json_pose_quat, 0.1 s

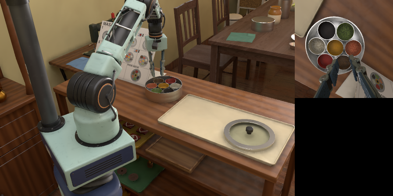R 517 389 962, 0 0 -100, -93 37 0, 31. Base. Camera -225 -736 1617, 44 74 -51, 84 -54 -6
{"arm": {"position": [0.517, 0.389, 0.962], "rotation": [0.001, 0.563, -0.827, 0.002], "gripper": 0.031}, "base": [0.000, 0.000, 0.000]}

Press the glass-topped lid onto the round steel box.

{"arm": {"position": [0.530, 0.341, 0.961], "rotation": [0.005, 0.603, -0.798, 0.015], "gripper": 0.050}}
